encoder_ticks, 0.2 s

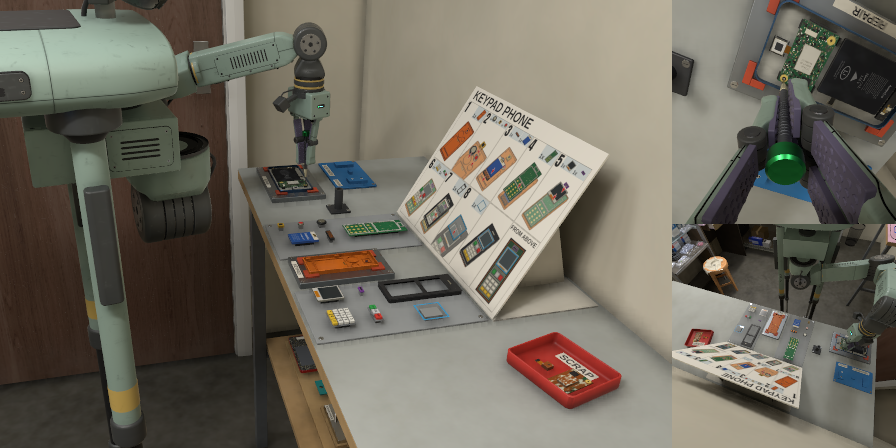R joints -92 104 69 107 70 105 146, 581 258 934, 0 0 -100, -24 97 0, 6. Torso joints 558. Base. Camera 26 -1025 1420, 40 81 -42, 90 -43 3
999,3235,2838,3267,2841,3238,3710,6,558,0,0,2048

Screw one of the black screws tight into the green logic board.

998,3251,2845,3262,2832,3233,3614,0,557,0,0,2048
